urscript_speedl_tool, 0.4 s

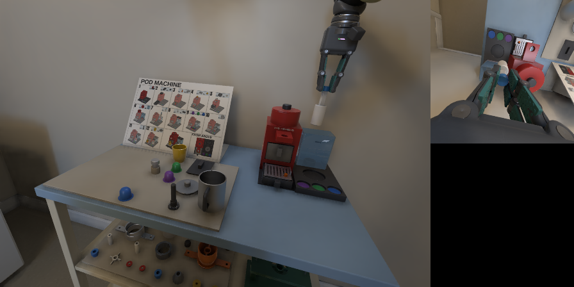R 332 35 594, -1 100 0, -94 -1 34, 19. Camera 341, 2 38 93, 100 -7 0

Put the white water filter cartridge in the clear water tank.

speedl(in_tool([-0.139, -0.054, 0.083, -0.01, 0.00, -0.21]), a=5)
rq_move(236)
